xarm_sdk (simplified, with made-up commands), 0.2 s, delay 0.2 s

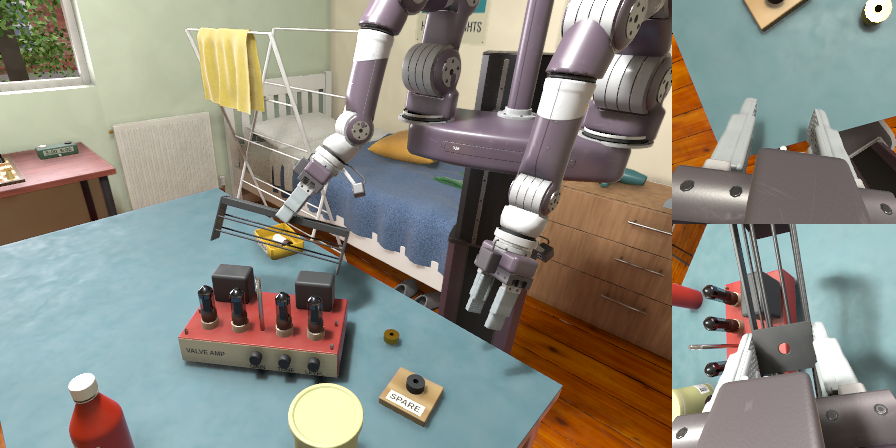R 381 -376 212, 53 -42 -73, -83 -40 -38, 51. L 384 34 108, 34 -15 -93, -75 -64 -17, 50. Base. Camera 1017 51 573, -80 -39 -45, -45 90 1
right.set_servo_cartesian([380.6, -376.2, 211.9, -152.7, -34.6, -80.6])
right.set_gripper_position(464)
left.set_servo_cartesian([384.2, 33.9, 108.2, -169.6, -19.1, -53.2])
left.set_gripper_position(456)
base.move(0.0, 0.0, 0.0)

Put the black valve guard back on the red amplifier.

right.set_servo_cartesian([421.8, -357.9, 264.4, -160.6, -15.3, -78.4])
right.set_gripper_position(274)
left.set_servo_cartesian([386.5, 32.9, 107.7, -169.6, -19.1, -53.2])
